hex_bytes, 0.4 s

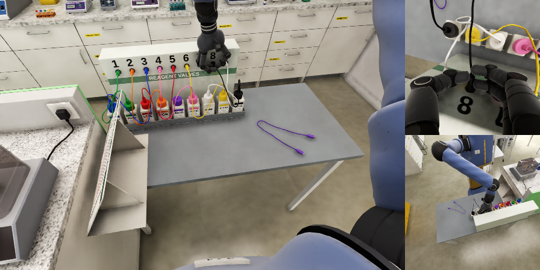R 53 478 788, 16 98 11, -94 19 -29, 3, tips 0 -16 159, 15 6 160, -15 12 159. Base. Camera 1506, 0 77 64, 100 0 0

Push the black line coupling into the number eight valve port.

7EE8067F17FC81281CFF2800800800800800800800800800800800800
